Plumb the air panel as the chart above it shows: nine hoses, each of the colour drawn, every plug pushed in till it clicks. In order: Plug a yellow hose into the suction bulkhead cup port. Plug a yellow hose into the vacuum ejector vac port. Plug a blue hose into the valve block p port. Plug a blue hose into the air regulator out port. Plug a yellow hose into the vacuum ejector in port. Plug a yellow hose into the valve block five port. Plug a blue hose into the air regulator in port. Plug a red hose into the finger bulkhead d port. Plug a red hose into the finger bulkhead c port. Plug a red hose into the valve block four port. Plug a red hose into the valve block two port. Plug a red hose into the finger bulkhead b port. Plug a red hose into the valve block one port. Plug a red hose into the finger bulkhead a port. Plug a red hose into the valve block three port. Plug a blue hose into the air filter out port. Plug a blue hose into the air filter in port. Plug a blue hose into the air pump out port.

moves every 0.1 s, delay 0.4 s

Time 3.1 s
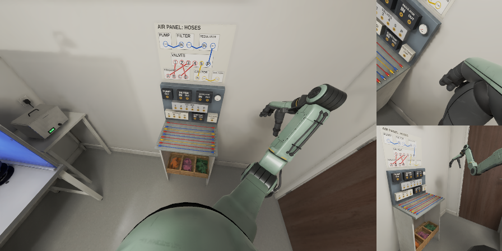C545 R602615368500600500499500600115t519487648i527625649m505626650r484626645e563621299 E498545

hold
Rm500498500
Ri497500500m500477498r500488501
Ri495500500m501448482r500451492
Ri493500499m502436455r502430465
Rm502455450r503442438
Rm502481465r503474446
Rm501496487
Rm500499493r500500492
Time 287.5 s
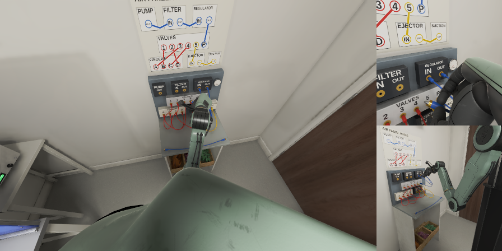C551 R506628394469573561572476565000t522543628i525566630m508554576r487551567e493657279 E435552

R486514532489520505500
R488512531490517505500
R490509528492514503500
R495505517495508501500
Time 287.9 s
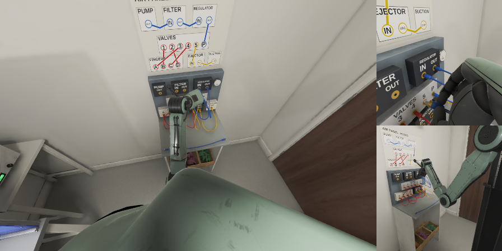C551 R501633407484579559592490539000t522543628i525567631m508554576r487551567e484648295 E435552

R498501505
R500500499500500500500
hold
hold
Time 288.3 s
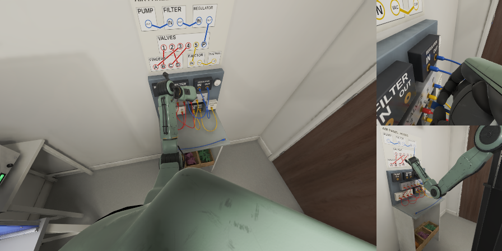C551 R496638419492586551599500516000t522543628i525567631m508554576r487551567e479636309 E435552

R500501506
R499502510500499500500t502515491i502488493
R499501511
R498499510
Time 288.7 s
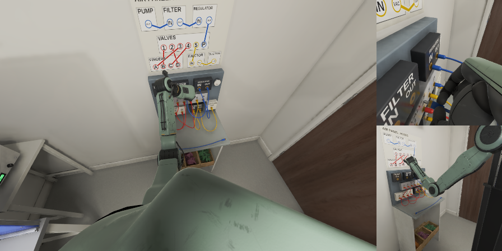C551 R496638420492586551599500516000t522543628i525567631m508554576r487551567e479636309 E435552

R498499508
R499499505
R499496503
R499494502
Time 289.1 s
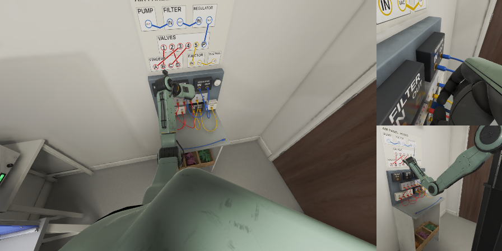C551 R496639424492586550599500516000t522543628i525567631m508554576r487551567e479634312 E435552

R499495502
hold
hold
hold
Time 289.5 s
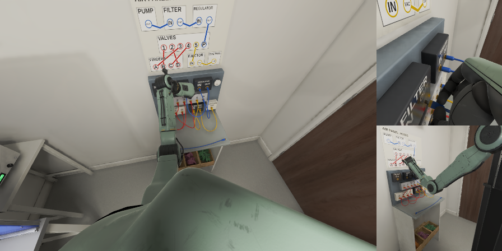C551 R495638426492586550599500516000t522543627i524567631m508554576r487551567e478632313 E435552

hold
R498498502t504520487i504482488
R495498503t504521486i504480487
R494498505
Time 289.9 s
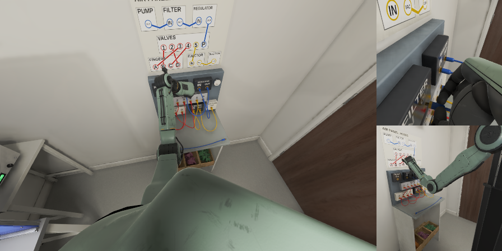C551 R495637426492586550599500516000t521543627i524567631m508554576r487551567e478632313 E435552

R495497506
R495498506
R495500506
R495501506
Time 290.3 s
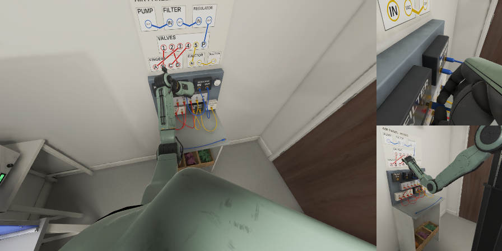C551 R495637426492586550599500516000t521544627i525568631m508554576r487551567e478631314 E435552

R495500506
R495499506
hold
R495499505
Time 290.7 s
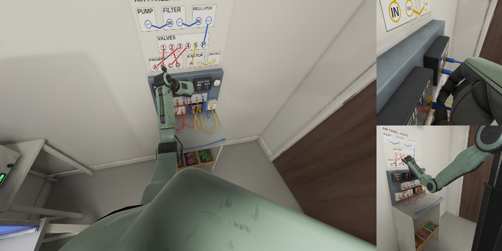C551 R495637427492586550599500516000t520544627i525568632m508554576r487551567e477631315 E435552

hold
hold
R495499506t506520487i504478485
hold
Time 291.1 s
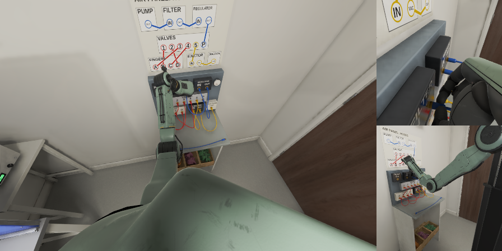C551 R494637428492586550599500516000t520544627i525568632m508554576r487551567e477630315 E435552

hold
R498501501t503511494i502488493
R496500501t500501500i501500500
Rt500499500i501500500
R497498501i501501500
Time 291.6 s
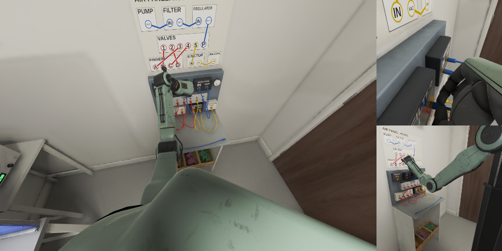C551 R494637428492586550599500516000t520544627i524568632m508554576r487551567e477630316 E435552

R498494498t500498500
R499488495t500498500i500501500
R501484491t500495500i499504499m500500501r500500501
R502484487t501495501i499505499m500499506r500498506
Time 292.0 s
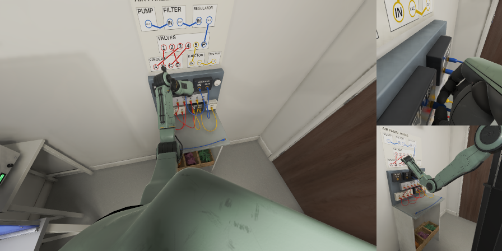C551 R494636428492586551599500516000t520544627i525570632m508554576r487551567e477630315 E435552

R502490491t502497502m500498509r500499506
R501497497i499501499m500498509r500499507
Rm500500507r500499506
Rr500499505
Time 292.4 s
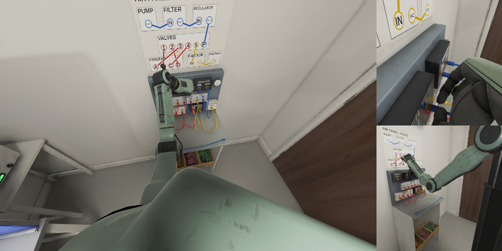C551 R494631425492586551599500516004t520540627i525573632m508554577r487551568e478630314 E435552

R499499497500499500500t500498500i500501500r500499503
R497496482499492500500t500497500i500503500m500500502
R494493467497485500500i500502500r500500501
R492494460496481499500
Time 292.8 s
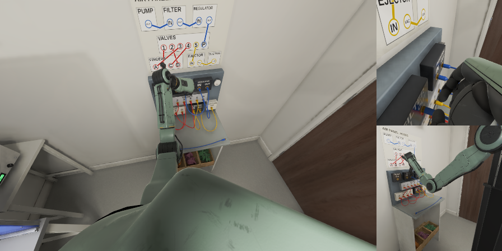C551 R494630423492586551599500517006t522538629i524575631m508552587r487549577e478631314 E435552

R490503457497475499500
R488513455497470499500
R486522453498466499500
R484529453499463500500
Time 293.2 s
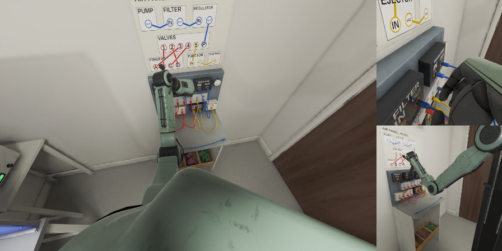C551 R492628414485587547595500531010t522536629i524577631m508552590r487549579e480638308 E435552

R484534454499461501500
R484535456499462501500
R485539460499465501500
R486544464499469501500
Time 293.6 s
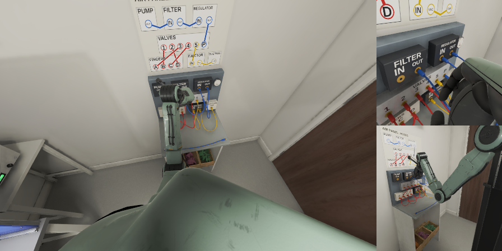C551 R485634394468589533571499570010t522535629i524577631m508552590r487549580e487651290 E435552

R488549469500475501500
R491554473500482501500
R494558478499488501500
R496560482499492501500
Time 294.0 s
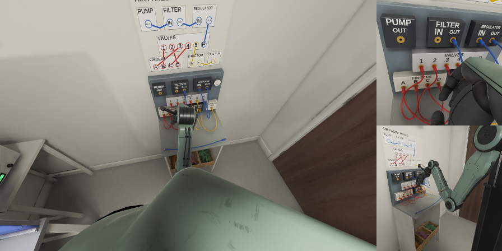C551 R478651375456589511525500597010t522535629i524577631m508552590r487549580e491660272 E435552

R497562484500494500500
R498560485500495500500
R499540490
R500515496
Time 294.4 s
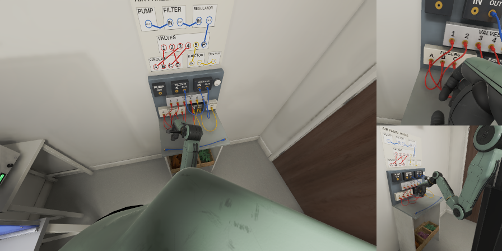C551 R474675363454589499500501600010t522535629i524577631m508552590r487549580e490665256 E435552

hold
hold
hold
hold
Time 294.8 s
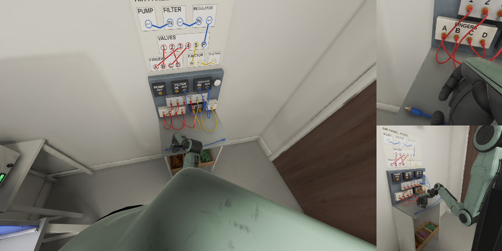C551 R473695358454589496494501600010t522535629i524577631m508552590r487549580e489666248 E435552

hold
R500499501
hold
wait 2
R490508499501500500500
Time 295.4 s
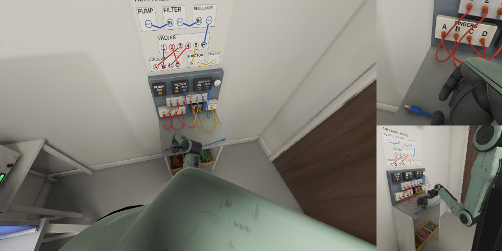C551 R473695358454589497494501600010t522535629i524577631m508552590r487549580e489666248 E435552

R481517499
R478520499500499499500
R480518500
R487516500501500500500
R493513499
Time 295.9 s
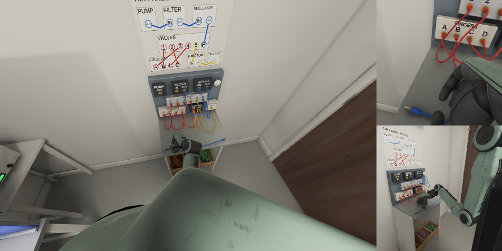C551 R470698358454589497494500600010t522535629i524577631m508552590r487549580e488666246 E435552

R495508499
R496506500
R498504500
hold
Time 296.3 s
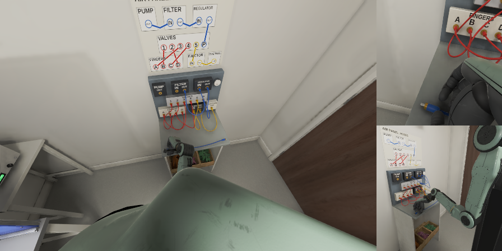C551 R463705358455589497493500600010t522535629i524577631m508552590r487549580e487666245 E435552

Rt500499501
hold
Rt500501501i500498500
Rt500504501i500495500
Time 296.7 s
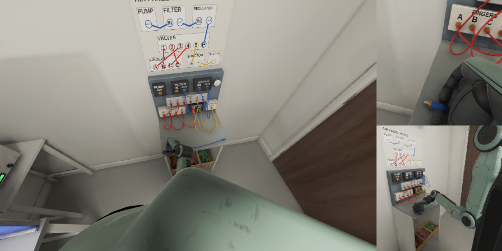C551 R462707358455589497493500600010t522536628i524577630m508552590r487549580e487666245 E435552

hold
Ri500495500
Ri501495500
Rt499501500i501495500
Rt499502500i501495500
Rt499503500i500495500
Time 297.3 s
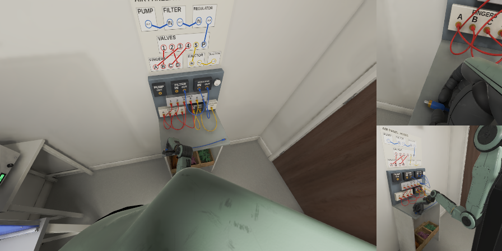C551 R462707358455589497493500600005t523539628i524573630m508552590r487549580e487666245 E435552

Rt499501500i500498499
Rt500507497i501493496m500500497r500500497
R500502500t501513494i503488492m500499496r500500496
R500495500t501514493i503487492
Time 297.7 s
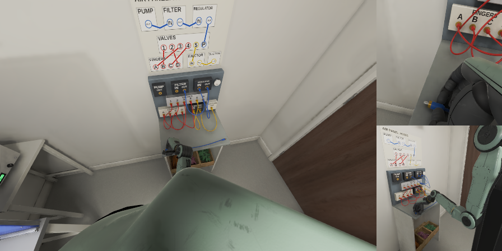C551 R462707358455589497493499600001t523540628i525567631m508552590r487549580e487666245 E435552

R500486500t501516493i502486492m500500496r500500497
R500476500t501512495i500489494m500500496r500500497
R500471500t501507497i501493497m500500496r500500497
R500480500t501507497m500500496r500501497
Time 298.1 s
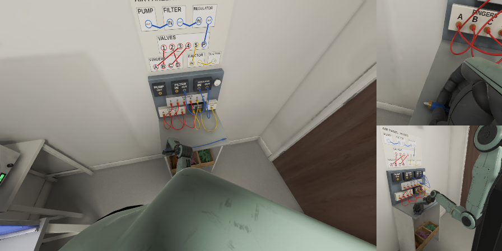C551 R462707358455589497493500600000t523541628i527566630m508552587r487549576e487666245 E435552

Rt501509496i500491495m500500496r500501497
Rt501508497i500492496m500500496r500501497
Rt501507497i500494497m500501497r500501497
R500496501500500501500r500501497
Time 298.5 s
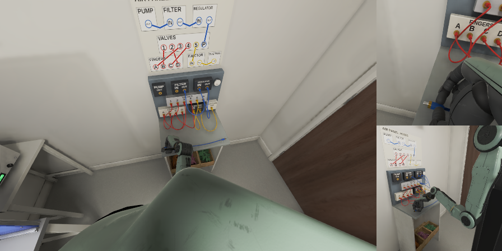C551 R462697358455589498494499600000t523542628i526566631m508552582r487549573e487666246 E435552

R501475508499499505500m500502498r500501498
R502452516498498509500r500501499
R503441520498497511500i501493496
R503441520498497512500t502509495i502491495
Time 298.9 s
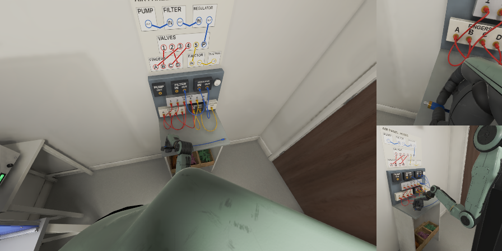C551 R462696358455589497493500600000t523542628i525566631m508552577r487550569e487666246 E435552

R502441520498497512500t502511495i502490495
R501441520498497512500t502513494i502489494
R502441519499498512500t502512495
R503442518499499512500t501510495i502491495
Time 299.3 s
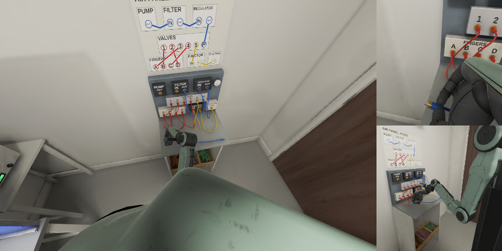C551 R462676365443582494491500600000t523542628i525566631m508554575r487551567e490663262 E435552

R504441517500501511500t501507497i501494497
R504440515500504511500
R504440512501507510500
R506441511502510509500
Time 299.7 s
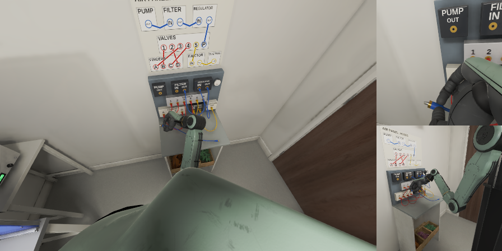C551 R463649373430571491487500599000t523542628i525566631m508554575r487552567e496657279 E435552

R506441510502512509500t501508496i501492496
R506444508502513509500t501510495i502491495
R506451506503516507500t501512494i502489493
R505459504504520505500t502513493i503488492
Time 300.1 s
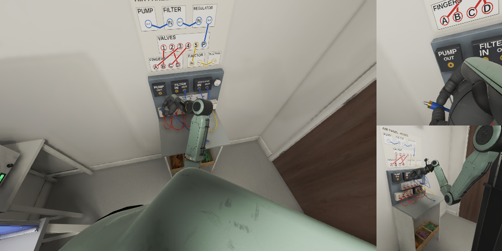C551 R464622380419559497495498600000t523542628i525566631m508554575r487552567e500650290 E435552

R503471501503523503500t502515492i503487491
R503480498503525501500i502486491
R502488497503524500500
R501494497503523499500t503515492
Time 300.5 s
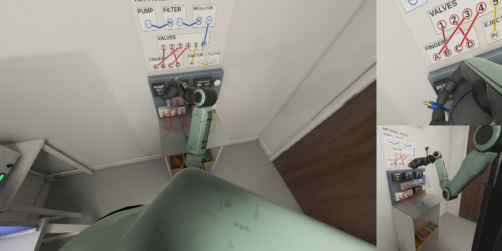C551 R467599384415549519518494598000t523542628i525566631m508554575r487552567e500647296 E435552

R501498497502522498500
R500499497502522498500
R500499497502522498500
R500499497502521498500
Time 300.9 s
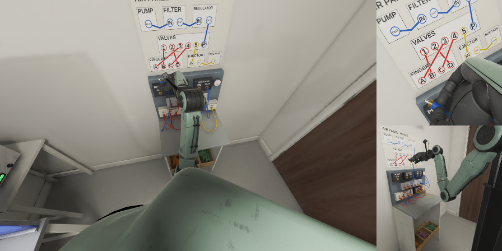C551 R469590385427546550552491585000t523542628i525566631m508554575r487552567e492649294 E435552

R500499497501521498500
R501500495501522497500
R502501492502522497500
R502502490502522497500
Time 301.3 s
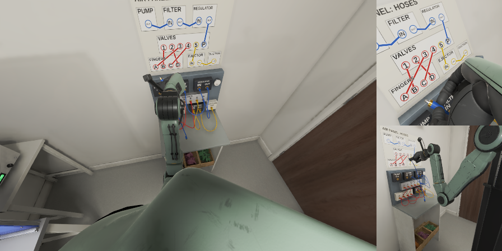C551 R471589385448546572576487563000t523542628i525566631m508554575r487552567e480651291 E435552

R505503485501522496500
R508505479501523495500
R510508472501522494500
R512511467501521494500
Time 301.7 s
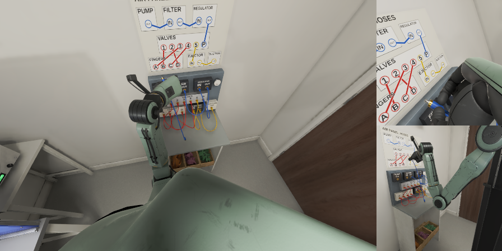C551 R473588382475544586592484535000t523542628i525566631m508554575r487552567e469651288 E435552

R513516468500518495500
R511521472499515495500
R509528478499511496500
R506535484499507498500
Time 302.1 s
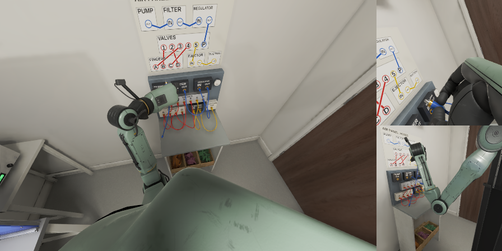C551 R478590372507542590597477504000t523542628i525566631m508554575r487552567e463654280 E435552

R504540491498504500500
R502541496497502501500t502514493i503487492
R501539506496500502500
R501535517494498503500t502512494i502489493
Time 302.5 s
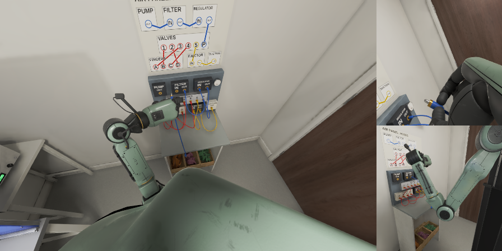C551 R483600360527541587595472484000t523542628i525566631m508554575r487552567e467660268 E435552

R502529530492497505500
R502522542490495506500t502514493i503487492
R502517552487493507500t502515492i503486491
R502514558486492508500
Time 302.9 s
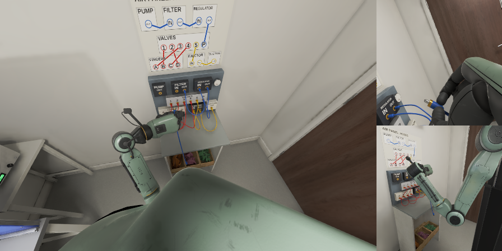C551 R484617361527545585595473484000t523542628i525566631m508554575r487552567e473663261 E435552

R502512561486492508500
R501512560487493508500
R501511556488493508500
R500511551488493507500
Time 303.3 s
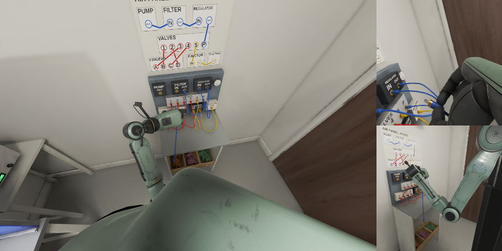C551 R485628380516560578598481495000t523542628i525566631m508554575r487552567e471658276 E435552

R498510543490494506500
R497509536492494505500
R497505522495496503500
R498501508
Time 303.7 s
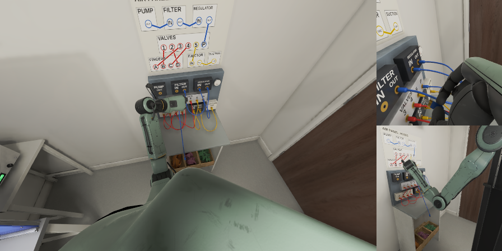C551 R486635405501575566599493507000t523542628i526566631m508554575r487552567e472646296 E435552

hold
R500498499t502510495i501490494
Rt501507497i500494496r500501499
hold
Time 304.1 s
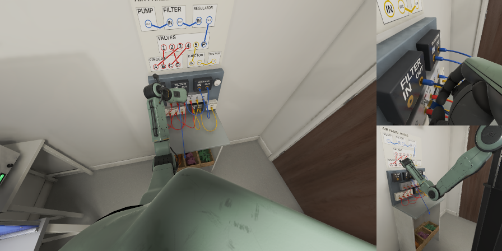C551 R484639417492581557599500513000t523542628i526566631m508554575r487552567e473640305 E435552

hold
hold
R498501504501496500500
R496503509501492500500
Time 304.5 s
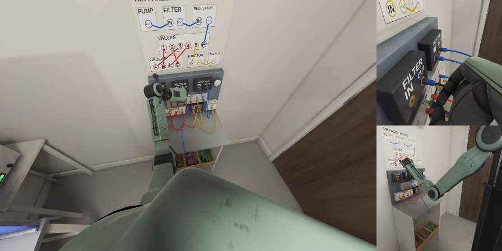C551 R484639418492581558599500514000t523542628i525566631m508554575r487552567e473640305 E435552

R496503511500494500500i501493496r500499501
R497501510
R498499508t500508497i502492496
R499499505
